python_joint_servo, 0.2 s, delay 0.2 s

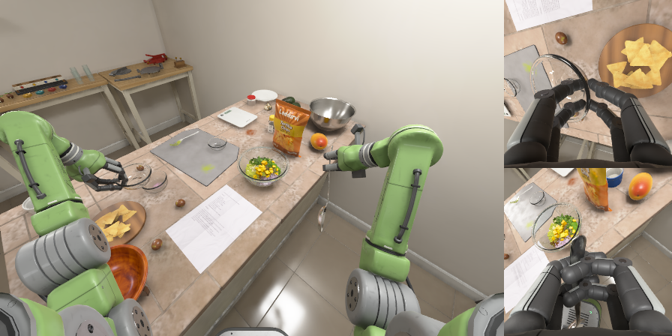R joints 20 -21 96 60 76 -128 124, 561 -244 220, 59 30 -75, 20 -95 -23, 0, tips 19 16 125, 18 -15 94, -18 -21 97, -18 8 125. L joints 38 19 86 12 82 -150 -18, 528 447 164, 21 -23 -95, -60 73 -32, 0, tips 19 6 146, 18 -10 145, -18 -10 145, -18 4 146. Torso joints 705. Base. Head 0 45. Camera 115 2 644, 71 0 -71, 0 -100 0
right.servo_j([0.358, -0.366, 1.682, 1.051, 1.330, -2.242, 2.167])
right.gripper.move(0.000)
right.move_thumb(0.019, 0.016, 0.125)
right.move_index(0.018, -0.015, 0.094)
right.move_middle(-0.018, -0.021, 0.097)
right.move_ring(-0.018, 0.008, 0.125)
left.servo_j([0.665, 0.333, 1.494, 0.211, 1.437, -2.625, -0.309])
left.gripper.move(0.000)
left.move_thumb(0.019, 0.006, 0.146)
left.move_index(0.018, -0.010, 0.145)
left.move_middle(-0.018, -0.010, 0.145)
left.move_ring(-0.018, 0.004, 0.146)
torso.move(0.705)
base.move(0.000, 0.000, 0.000)
head.move(0.000, 0.780)

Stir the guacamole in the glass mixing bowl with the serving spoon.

right.servo_j([0.360, -0.363, 1.684, 1.044, 1.333, -2.245, 2.169])
right.move_thumb(0.018, 0.029, 0.111)
right.move_index(0.018, -0.023, 0.093)
right.move_middle(-0.018, -0.024, 0.097)
right.move_ring(-0.018, 0.019, 0.117)
left.servo_j([0.662, 0.330, 1.499, 0.210, 1.438, -2.624, -0.307])
left.move_thumb(0.018, -0.006, 0.140)
left.move_index(0.018, 0.007, 0.137)
left.move_middle(-0.017, 0.014, 0.131)
left.move_ring(-0.018, -0.017, 0.133)
